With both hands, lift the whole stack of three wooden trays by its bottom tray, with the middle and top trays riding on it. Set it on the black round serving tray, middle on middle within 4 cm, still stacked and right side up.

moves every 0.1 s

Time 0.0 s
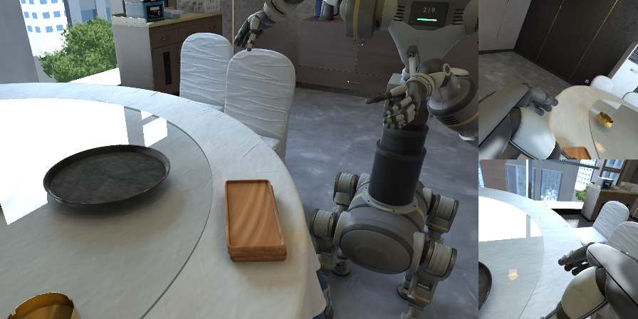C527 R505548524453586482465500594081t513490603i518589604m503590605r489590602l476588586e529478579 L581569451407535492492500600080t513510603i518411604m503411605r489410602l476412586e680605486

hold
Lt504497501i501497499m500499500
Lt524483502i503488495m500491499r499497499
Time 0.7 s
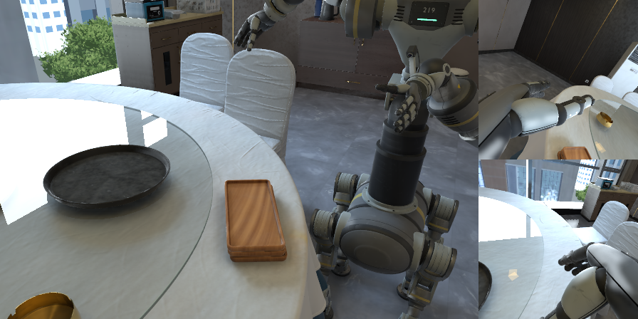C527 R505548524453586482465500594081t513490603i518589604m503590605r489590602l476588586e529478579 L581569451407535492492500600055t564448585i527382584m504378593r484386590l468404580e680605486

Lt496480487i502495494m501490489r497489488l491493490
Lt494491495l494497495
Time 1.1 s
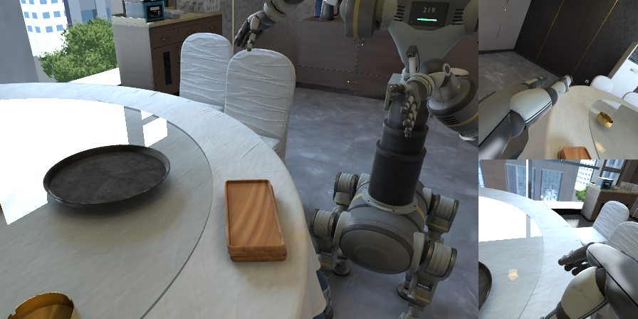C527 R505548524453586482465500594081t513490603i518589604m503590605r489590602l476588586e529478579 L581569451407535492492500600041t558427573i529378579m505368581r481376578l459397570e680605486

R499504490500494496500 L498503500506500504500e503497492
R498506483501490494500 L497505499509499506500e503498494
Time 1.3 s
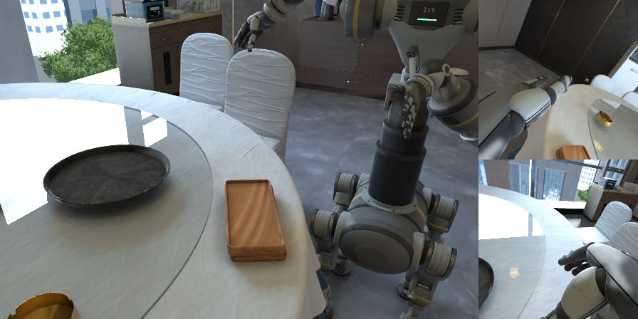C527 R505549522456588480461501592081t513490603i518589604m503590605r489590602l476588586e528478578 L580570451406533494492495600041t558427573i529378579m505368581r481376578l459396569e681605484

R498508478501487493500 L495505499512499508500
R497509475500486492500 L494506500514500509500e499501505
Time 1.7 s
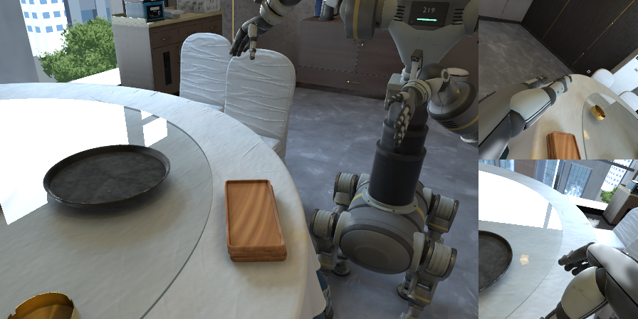C527 R505553511471592474444506582081t513490603i518589604m503590605r489590602l476588586e525480574 L578572451402522498493475597041t558427573i529378579m505368581r481375578l459396569e681605485

R498509475501486491500 L495506499514499508500e499502505
R498509475500486491500 L494506500514499509500e499502505
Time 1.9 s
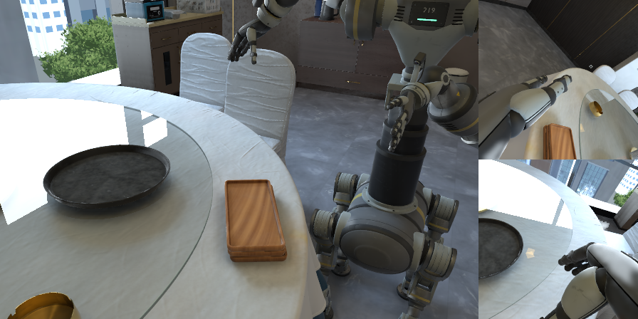C527 R505555507478594473438508578081t513490603i518589604m503590605r489590602l476588586e524482572 L577573451402518500494467594041t558427573i529378579m505368581r481375578l459396569e681605486

R497509475500485491500 L494506500514499509500e502500500
R497509474500485491500 L495507500514500509500e502500500
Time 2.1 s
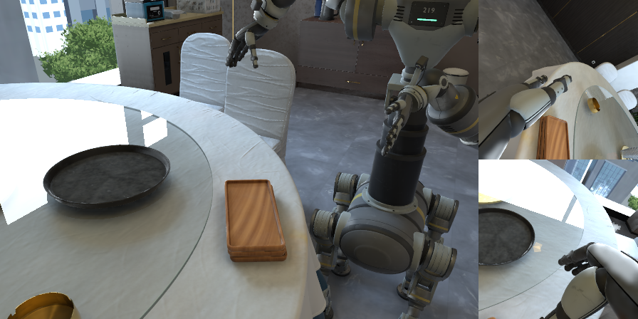C527 R504557500490595471428513569081t513490603i518589604m503590605r489590602l476588586e523483569 L575574451400509500496454589041t558427573i529378579m505368581r481375578l459396569e681605486

R497509474500485492500 L495507499514500509500e500501505
R497509474500486492500 L494507500514499508500e497503510
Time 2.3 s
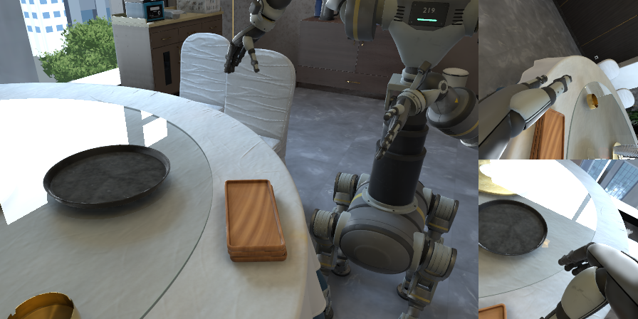C527 R504559496498596471424517562081t513490603i518589604m503590605r489590602l476588586e522484566 L574575451400504501499447585041t558427573i529378579m505368581r481375578l459396569e681606487

R497509474500486491500 L494506501514499508500
R498510474501485491500 L494506500514500509500
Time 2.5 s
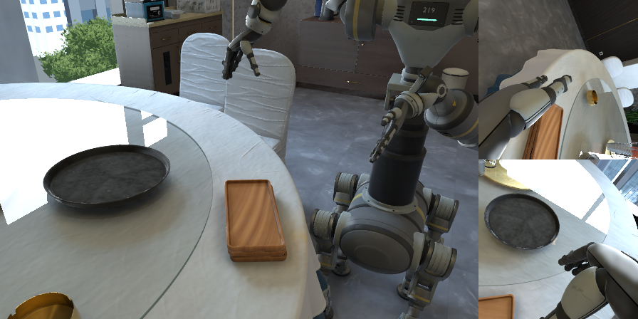C527 R504561489509595472418523552081t513490603i518589604m503590605r489590602l476588586e521485563 L573577451400496500503436577041t558427573i529378579m505368581r481375578l459396569e680606489

R498510474501485491500 L494506500514500509500
R498509474500486491500 L495507500514499509500
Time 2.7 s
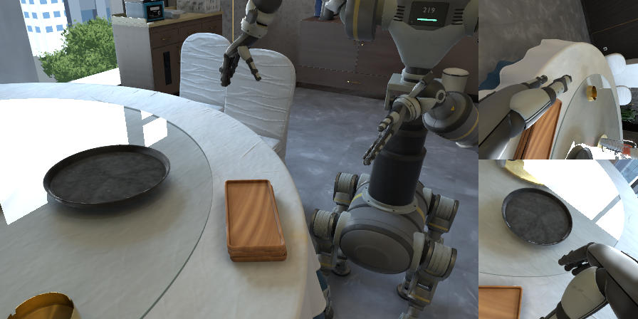C527 R504563483519595474414528542081t513490603i518589604m503590605r489590602l476588586e520486558 L571578451401489499508429570041t558427573i529378579m505368581r481375578l459396569e679607492

R497509474500486492500 L494507501514499509500
R497509474500485492500 L494507500514499508500
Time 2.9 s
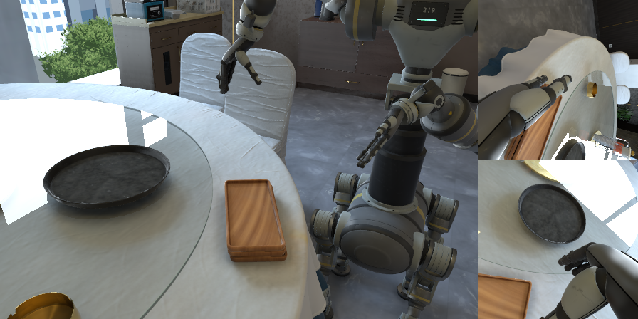C527 R503565478527593477412534533081t513490603i518589604m503590605r489590602l476588586e519488554 L570579451402482497512422562041t558427573i529378579m505368581r481375578l459396569e678607495

R498510473500485491500 L494506500514499508500e497501507
R498510474500486491500 L494507500514500509500e498501507
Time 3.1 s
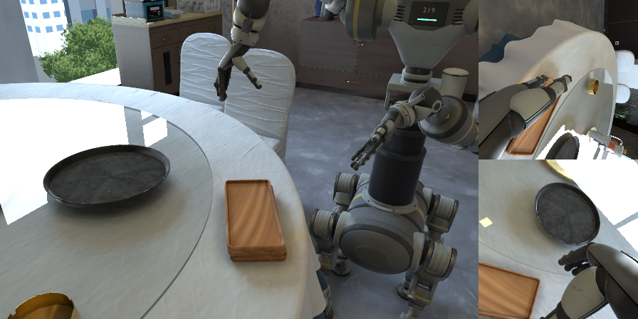C527 R503567472536591481411540523081t513490603i518589604m503590605r489590602l476588586e518490549 L569580451403477494517417553041t558427573i529378579m505368581r481375578l459396569e677608497

R497509474500486492500 L494506500514500509500e496501509
R497510474501486492500 L494506501514499509500e495501510
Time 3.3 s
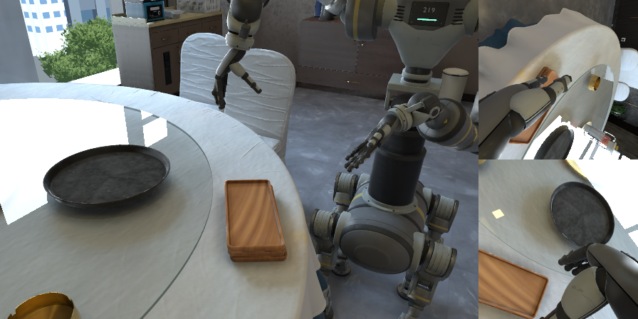C527 R503569466544589486412545514081t513490603i518589604m503590605r489590602l476588586e518493543 L568581451405471491523413544041t558427573i529378579m505368581r481375578l459396569e677608499

R498510473501485491500 L494506501514499509500e496501509
R498509477500487492500 L495506500512500507500e496501508
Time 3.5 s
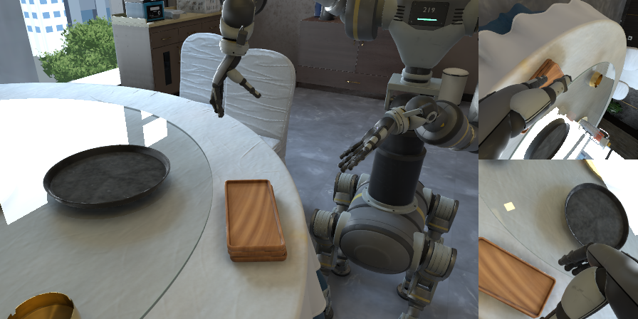C527 R502571461551586492414551505081t513490603i518589604m503590605r489590602l476588586e518496537 L566583451407465487528411535041t558427573i529378579m505368581r481375578l459396569e676608501

R498506482500491495500 L496504500509500506500e496501506
R499503490500494497500 L498502501505500503500e498500503
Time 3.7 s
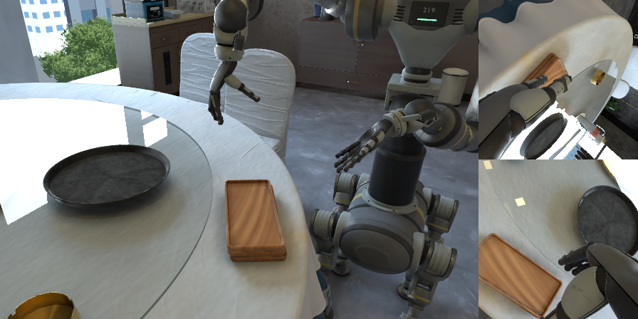C527 R502573457554584495416554500081t513490603i518589604m503590605r489590602l476588586e518499532 L566583450408463485532410530041t558427573i529378579m505368581r481375578l459396569e675608502

R500502496 L499501500502500501500
hold
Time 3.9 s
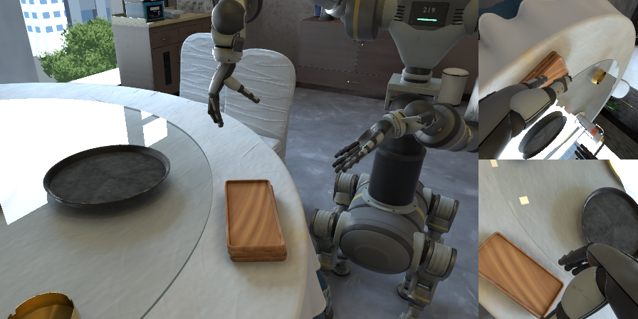C527 R502573456556583497417556496081t513490603i518589604m503590605r489590602l476588586e518500531 L565584450409462484533410527041t558427573i529378579m505368581r481375578l459396569e675608503

L500500501
hold
R500503500 L500503500
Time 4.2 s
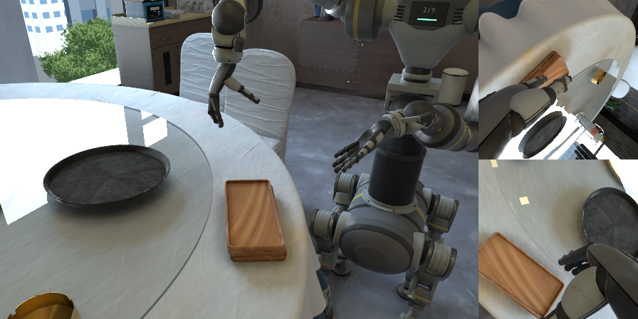C527 R502573456556583497417556496081t513490603i518589604m503590605r489590602l476588586e518500531 L565584451409462484533410527041t558427573i529378579m505368581r481375578l459396569e675608503

R500509500e499502496 L500509500e500508500
R500518499501500499500e497506494 L500517500501500500500e499516500
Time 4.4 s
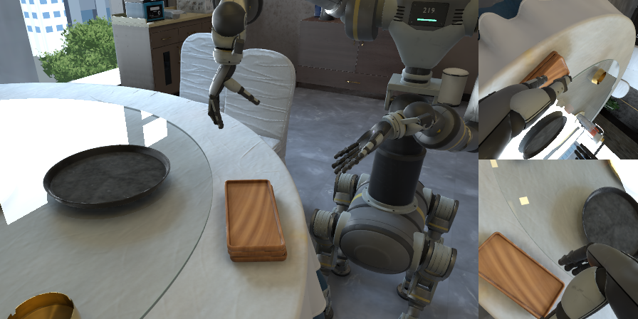C527 R502575456556583497417556496081t513490603i518589604m503590605r489590602l476588586e518500531 L565585451409461484534410527041t558427573i529378579m505368581r481375578l459396569e675609503

R499525498e494512494 L499524499501500499500e499522501
R498527499501500500500e492514495 L499526499501500499500e499522501
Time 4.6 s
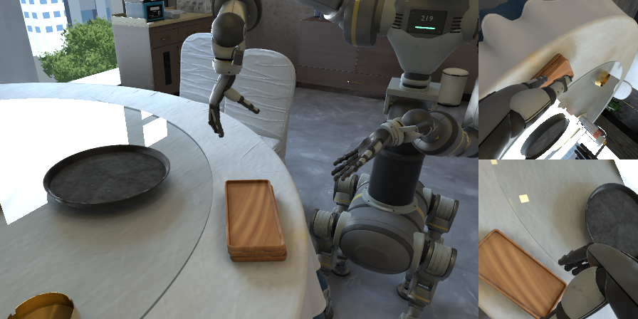C527 R502581455557582498418557497081t513490603i518589604m503590605r489590602l476588586e517503529 L565591450409462483533409526041t558427573i529378579m505368581r481375578l459396569e675614503

R499527501e492516496 L500527500e500522502
R500525500e491516496 L500525500e500521502
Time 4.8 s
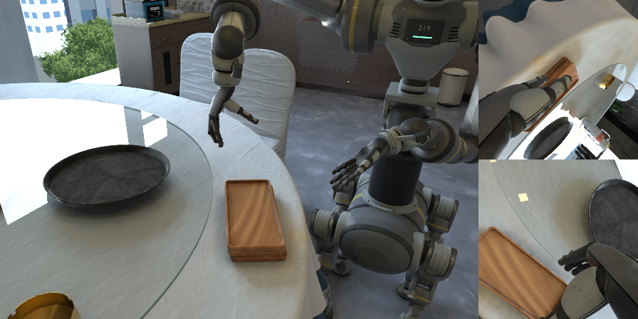C527 R502586455557582499418556497081t513490603i518589604m503590605r489590602l476588586e515507528 L565596451409463483532409525041t558427573i529378579m505368581r481375578l459396569e675619504

R500522499501500499500e491515498 L500521499e499521501
R500521500e490516498 L500520500e499521501
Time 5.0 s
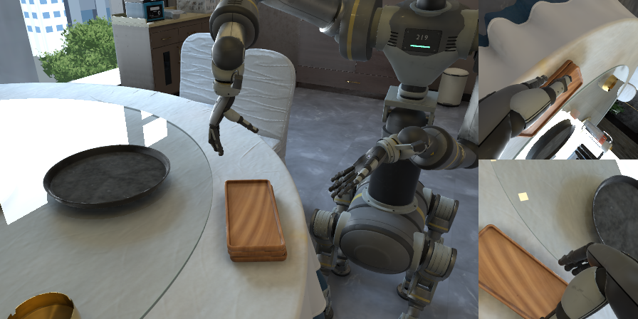C527 R502593455557582499418557498081t513490603i518589604m503590605r489590602l476588586e513510527 L565602450409463483532409525041t558427573i529378579m505368581r481375578l459396569e675624504

R500521501e490516500 L500521500e499521502
R500520500e490517501 L500520500e499520502
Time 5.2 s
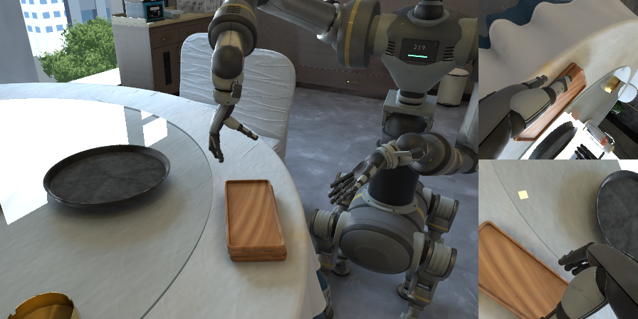C527 R502597455557582499418557498081t513490603i518589604m503590605r489590602l476588586e511514527 L565607450409463483532409525041t558427573i529378579m505368581r481375578l459396569e674628504

R500519500e490517501 L500519500501500500500e499519502
R500518500e491516501 L500518501e499519502
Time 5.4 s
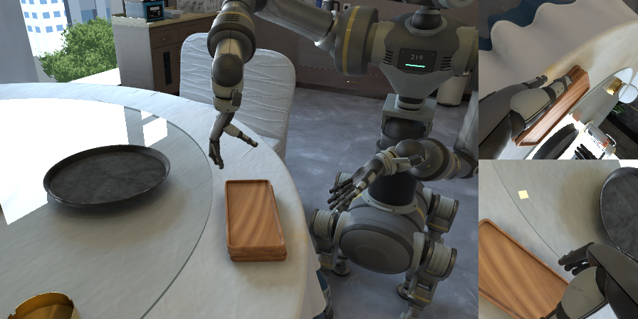C527 R502601455557582499418557498081t513490603i518589604m503590605r489590602l476588586e509517527 L565610450409463483532409525041t558427573i529378579m505368581r481375578l459396569e674632505

R500517501e491517502 L500518501e499519502
R500517500500500500500e491518503 L500518500499500501500e500519502
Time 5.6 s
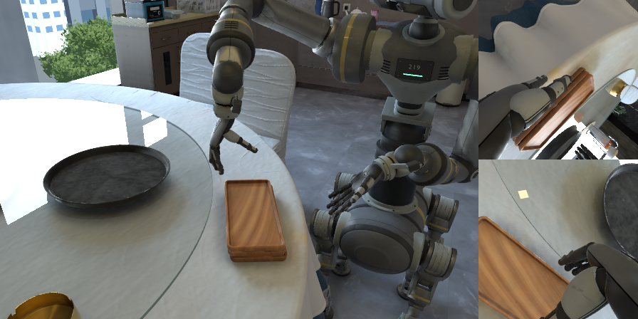C527 R502606455557582499418557498081t513490603i518589604m503590605r489590602l476588586e507521528 L565616451409463483532408524041t558427573i529378579m505368581r481375578l459396569e674636505

R500517501499500501500e491519505 L500517500e500518502
R501513501e492519507 L500514500499500501500e499518502
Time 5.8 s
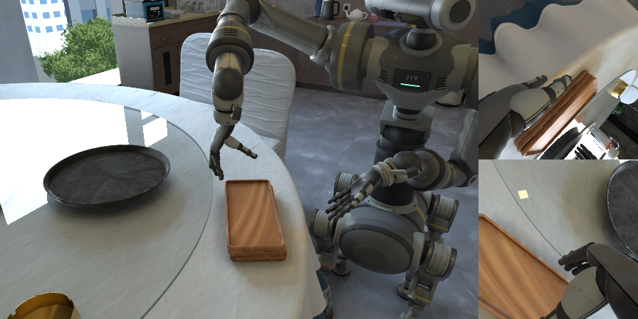C527 R502610456557582499418557497081t513490603i518589604m503590605r489590602l476588586e505525529 L565619451409463483533409525041t558427573i529378579m505368581r481375578l459396569e674640506

R501506501499500500500e494516508 L500508500498500501500e497516501
R500500500499500500500 L500502500e498509500
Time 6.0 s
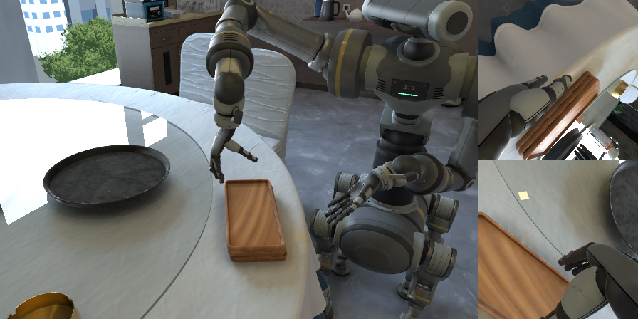C527 R502611456556583498417556497081t513490603i518589604m503590605r489590602l476588586e503529530 L565622451409462483533409526041t558427573i529378579m505368581r481375578l459396569e673644506

R500497500 L500498500
R501498501 L501498501
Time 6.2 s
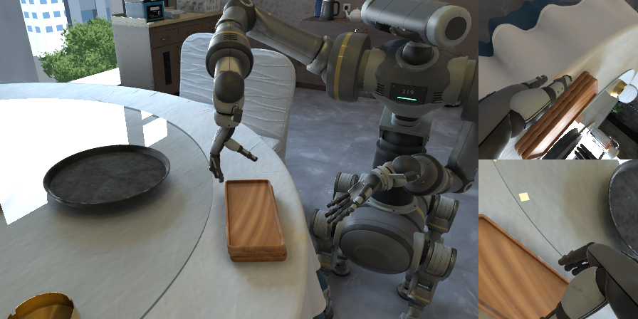C527 R502610455556583497417556497081t513490603i518589604m503590605r489590602l476588586e503529531 L565621450409461484533410527041t558427573i529378579m505368581r481375578l459396569e673645506

R500503501500500500500
R499504499
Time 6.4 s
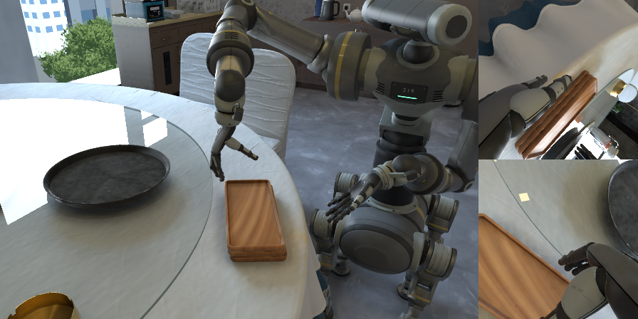C527 R502610456556583497417556496081t513490603i518589604m503590605r489590602l476588586e503529531 L565621451409461484534410527041t558427573i529378579m505368581r481375578l459396569e673645506

L500502500
R501505493 L499502500
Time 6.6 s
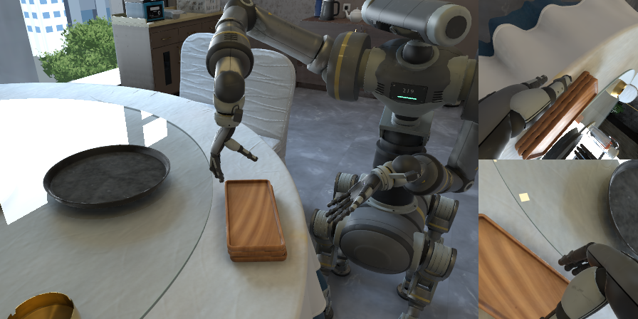C527 R502610456556583497417556496081t513490603i518589604m503590605r489590602l476588586e503529531 L565621451409461484533410527041t558427573i529378579m505368581r481375578l459396569e673645506

R500513485 L498505500
R499522480 L497507499
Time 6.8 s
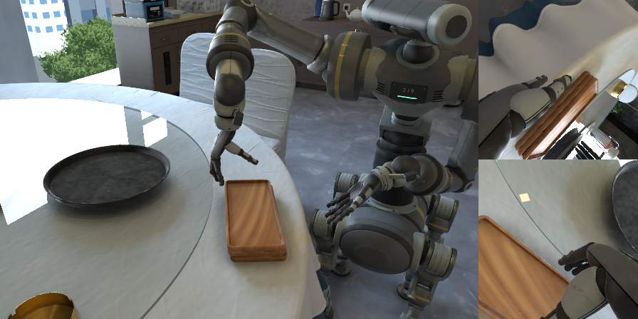C527 R502613453556583497417556496081t513490603i518589604m503590605r489590602l476588586e503530527 L565622451409461483534410527041t558427573i529378579m505368581r481375578l459396569e673645506

R499526478 L496508499
R500530483 L496509499
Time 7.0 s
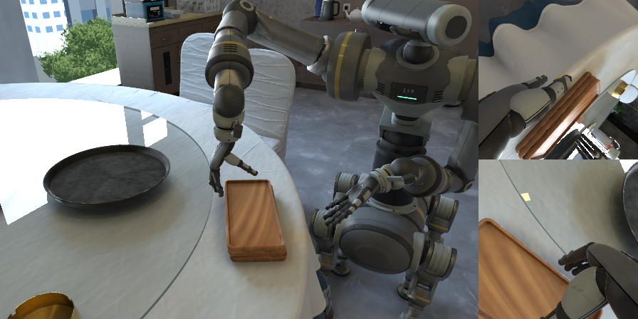C527 R502618448556583497417556497081t513490603i518589604m503590605r489590602l476588586e503531520 L564623450409461484533410527041t558427573i529378579m505368581r481375578l459396569e673645506

R500534489 L496509499
R500536496 L496509499
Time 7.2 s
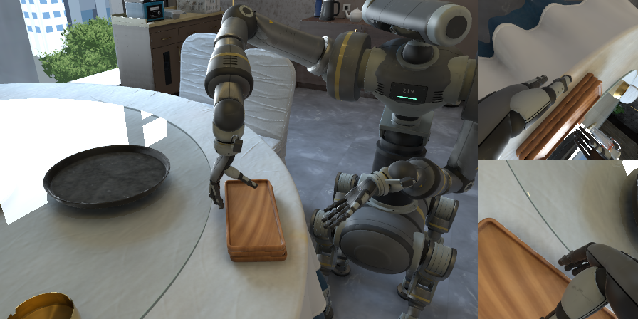C527 R502626445556583497417556496081t513490603i518589604m503590605r489590602l476588586e503534515 L563625450409461483534410527041t558427573i529378579m505368581r481375578l459396569e673645505

R500535499 L496509499
R500528500 L497507499
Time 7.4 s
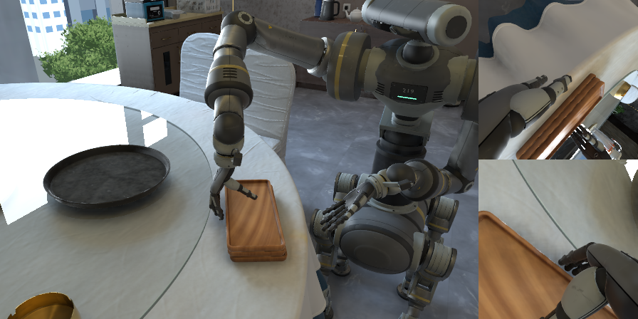C527 R502631445556583497417556496081t513490603i518589604m503590605r489590602l476588586e502537512 L562627450409461483534410527041t558427573i529378579m505368581r481375578l459396569e673645505

R500517500 L497505499
R500508500
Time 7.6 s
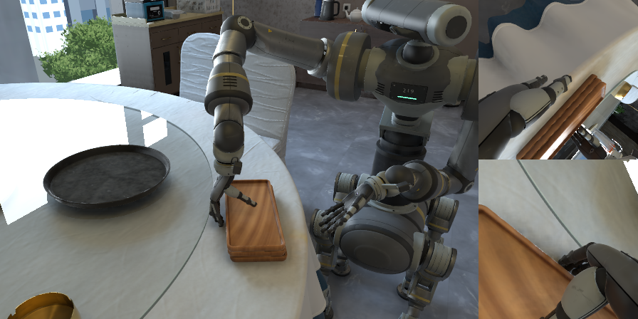C527 R502637445556583497417556496081t513490603i518589604m503588605r489590602l476588586e502539510 L562628450409461483534410527041t558427573i529378579m505368581r481375578l459396569e672645505

L500502500
R501505501m501503500
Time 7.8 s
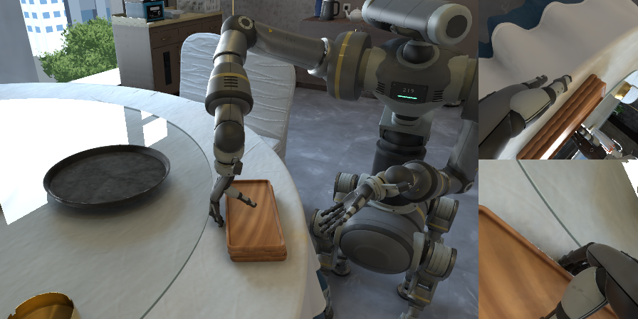C527 R501637445555583497417555496081t513490603i518589604m503587605r489589602l476588586e502539510 L562628450409461484534410527041t558427573i529378579m505368581r481375578l459396569e672645505

Rm501504500
Rm501505500
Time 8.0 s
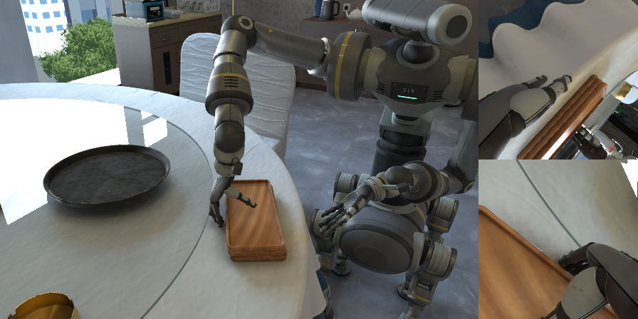C527 R501637445555584497416555496081t513490603i518589604m503586605r489589602l476588586e502539510 L562629450409461483534410527041t558427573i529378579m505368581r481375578l459396569e673645505

R504503502500500497500m501506500r500502500
R508499503500500495500m501507500
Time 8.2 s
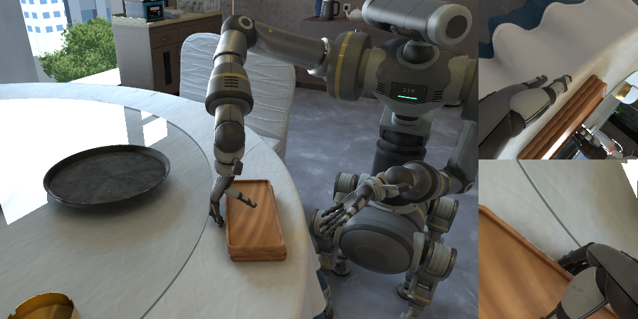C527 R501637445555584497416555496081t513490603i518589604m503587605r490589602l476588586e502539510 L562629450409461483534410527041t558427573i529378579m505368581r481375578l459396569e673645505

R513497503500500494500
R516498502500500494500
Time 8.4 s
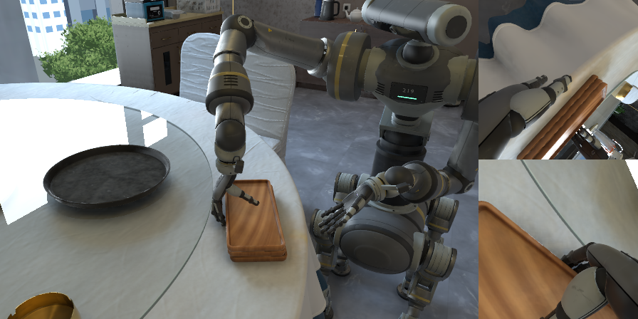C527 R504636445558582497418558496081t513490603i518589604m504592605r490591602l476588586e502539511 L562629450409462483533410527041t558427573i529378579m505368581r481375578l459396569e673645505

R519499502500501493500r500499500
R523500502500500492500
